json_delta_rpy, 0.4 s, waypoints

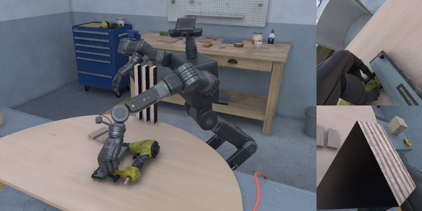R 434 44 183, 0 0 -100, 100 0 0, 96, tips 15 -12 123, 21 106 124, 4 106 125, -13 107 122, -28 104 102. L 610 549 43, -14 7 -99, -74 -67 6, 18, tips 15 -23 125, 15 -68 126, 6 -43 74, -10 -41 66, -22 -39 60. Camera 709 1434 710, -28 -87 -41, -95 31 -1

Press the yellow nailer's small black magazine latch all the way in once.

{"right": {"position": {"x": -0.1, "y": -0.1, "z": 0.0}, "rotation": {"roll": 0.1, "pitch": -0.1, "yaw": 0.0}}, "left": {"position": {"x": -1.6, "y": -1.7, "z": -2.7}, "rotation": {"roll": 0.0, "pitch": 0.1, "yaw": 0.0}, "grip": 0.00, "thumb": {"thumb_x": 5.3, "thumb_y": -41.4, "thumb_z": -18.5}, "index": {"index_x": 7.9, "index_y": 40.1, "index_z": -21.1}, "middle": {"middle_x": 0.0, "middle_y": 0.0, "middle_z": -3.0}, "ring": {"ring_x": 0.0, "ring_y": 0.0, "ring_z": -3.0}, "little": {"little_x": 1.1, "little_y": -1.2, "little_z": -3.4}}}
